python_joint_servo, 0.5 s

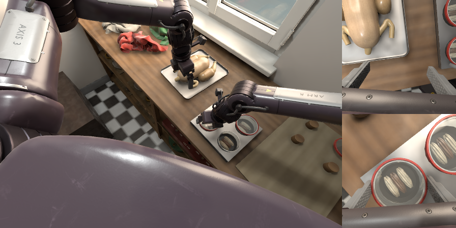R joints 87 26 -116 106 -53 -22 140, 447 -47 48, 26 13 -96, 43 -90 0, 99. L joints 102 29 -114 87 -63 9 102, 562 119 159, 12 -12 -99, -73 -68 0, 110. Torso joints 748. Base. Camera 114 22 660, 44 16 -88, 34 -94 0
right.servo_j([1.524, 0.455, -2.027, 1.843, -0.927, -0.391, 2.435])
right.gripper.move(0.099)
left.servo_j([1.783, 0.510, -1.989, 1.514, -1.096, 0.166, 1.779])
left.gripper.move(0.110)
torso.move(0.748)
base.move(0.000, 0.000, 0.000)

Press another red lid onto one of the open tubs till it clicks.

right.servo_j([1.554, 0.454, -2.026, 1.864, -0.949, -0.371, 2.467])
right.gripper.move(0.090)
left.servo_j([1.787, 0.515, -1.987, 1.525, -1.098, 0.163, 1.784])
